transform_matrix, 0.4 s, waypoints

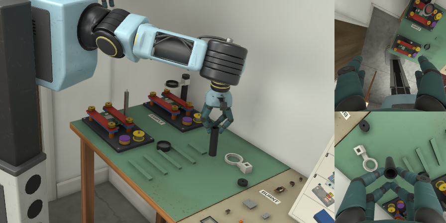R 372 -411 132, 0 0 -100, -56 83 0, 18, tips 19 -16 130, 19 18 131, -19 5 130, -19 -5 130. L 397 106 438, 0 0 -100, 0 -100 0, 112, tips 19 66 131, 19 -66 131, -19 -66 131, -19 66 131. Base. Camera -737 -825 759, 79 42 -45, 50 -86 8
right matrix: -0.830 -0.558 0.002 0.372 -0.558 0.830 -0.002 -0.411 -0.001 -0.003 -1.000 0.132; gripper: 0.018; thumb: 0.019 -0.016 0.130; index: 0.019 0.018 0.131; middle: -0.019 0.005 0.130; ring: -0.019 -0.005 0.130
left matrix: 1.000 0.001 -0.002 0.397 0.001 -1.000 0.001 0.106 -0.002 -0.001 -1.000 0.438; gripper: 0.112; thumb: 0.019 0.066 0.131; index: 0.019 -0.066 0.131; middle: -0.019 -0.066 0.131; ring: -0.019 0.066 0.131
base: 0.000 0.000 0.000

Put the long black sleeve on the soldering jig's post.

right matrix: -0.843 -0.538 -0.004 0.393 -0.538 0.843 0.009 -0.253 -0.001 0.010 -1.000 0.213; gripper: 0.003; thumb: 0.019 0.008 0.117; index: 0.019 -0.020 0.107; middle: -0.019 -0.027 0.105; ring: -0.019 0.027 0.105
left matrix: 1.000 0.001 -0.002 0.397 0.001 -1.000 0.000 0.106 -0.002 0.000 -1.000 0.438
